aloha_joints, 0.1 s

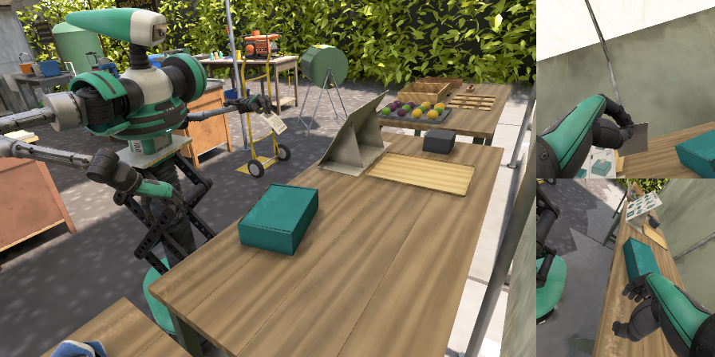R joints 79 106 -91 126 114 -48 -55, 330 -330 155, 0 0 -100, 50 87 0, 51, tips 15 14 124, 21 80 125, 4 80 125, -13 81 122, -27 83 109. L joints -41 16 41 136 129 -39 -65, 352 297 268, 71 -55 -44, -53 -1 -85, 0, tips 16 -42 123, 23 -53 125, 7 -55 126, -10 -43 56, -22 -42 51. Torso joints 287. Base. Camera 935 -835 618, -42 78 -46, 90 43 -9
[-0.710, 0.279, 0.711, 2.374, 2.246, -0.688, -1.136, 0.00, 0.016, -0.042, 0.123, 0.023, -0.053, 0.125, 0.007, -0.055, 0.126, -0.010, -0.043, 0.056, -0.022, -0.042, 0.051, 1.376, 1.845, -1.585, 2.191, 1.997, -0.844, -0.955, 0.54, 0.015, 0.014, 0.124, 0.021, 0.080, 0.125, 0.004, 0.080, 0.125, -0.013, 0.081, 0.122, -0.027, 0.083, 0.109, 0.287, 0.000, 0.000, 0.000]

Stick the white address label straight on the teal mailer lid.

[-0.709, 0.280, 0.711, 2.373, 2.247, -0.688, -1.136, 0.00, 0.018, -0.049, 0.121, 0.023, -0.048, 0.123, 0.006, -0.052, 0.124, -0.011, -0.042, 0.056, -0.022, -0.041, 0.051, 1.376, 1.844, -1.584, 2.192, 1.996, -0.844, -0.953, 0.54, 0.015, 0.014, 0.124, 0.021, 0.080, 0.125, 0.004, 0.081, 0.125, -0.013, 0.081, 0.122, -0.027, 0.083, 0.109, 0.287, -0.005, -0.024, 0.008]
